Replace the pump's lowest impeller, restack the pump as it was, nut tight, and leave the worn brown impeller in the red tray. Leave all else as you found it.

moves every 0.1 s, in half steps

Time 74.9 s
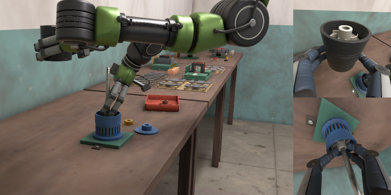C513 R474566495459584465530476408015t500484645i512520647m488512645e576498541 L446522471437534570574500567069t500543645i512457646m488457646e551501445

Rt500494500i500503500m500507501
Rt500493500i500500499m500506501
Ri500498499
R503498505t500493501
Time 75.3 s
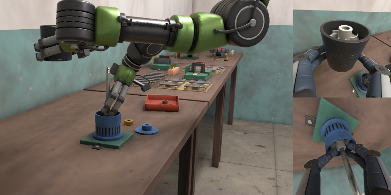C513 R474566495459584465531476408021t500481644i512521647m488518646e576498541 L446522471437534570574500567069t500543645i512457646m488457646e551501445

R503494505
R503486505t500493502m500501500
R505474505
R509460508t500489501i500504500m500506500
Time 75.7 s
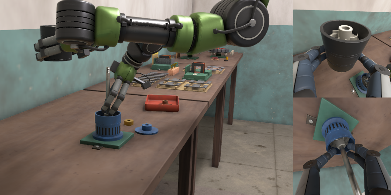C513 R474564495459584465530476408027t500476646i512521647m488519646e577498541 L446522471437534570574500567069t500543645i512457646m488457646e551501445

R525454517t500487500i500508500m500509500 L507496505
R545456531t500494500 L513496509
R568468546500498498500t500500499 L525498517
R583478555502496498500 L536498525
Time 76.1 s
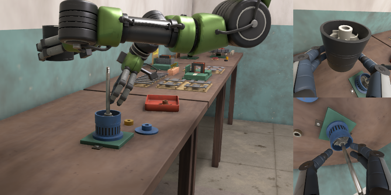C513 R481558500459584465531476408042t500468645i512528647m488528646e583500545 L448522473437534570574500567069t500543645i512457646m488457646e552501446

R583490557507490495500t500503500 L550500536
R572500551512484492500 L561498544
R553512541516476489500 L571500553
R539520532521470486500 L578500558
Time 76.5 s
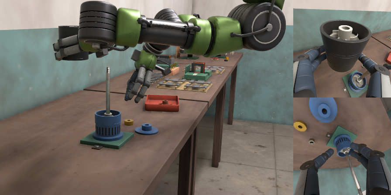C513 R492558507466588467538481410041t500470646i512528647m488528646e593503551 L457523480437534570574500567069t500543645i512457646m488457646e561503449

R530526526523466484500 L584502561
R524526521526462483500 L586502562
R522528521526462483500 L580504558
R522528521526462483500 L572508551
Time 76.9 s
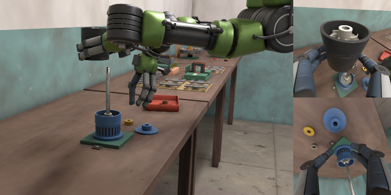C513 R496563511480595474554488417041t500470646i512528647m488528646e593503552 L469524489437535570574500567069t500543645i512457646m488457646e575504452

R522528521526462483500 L557514540
R522530521526462483500 L545518531
R523530519525462485500 L529520520
R521530518525464485500 L516518511
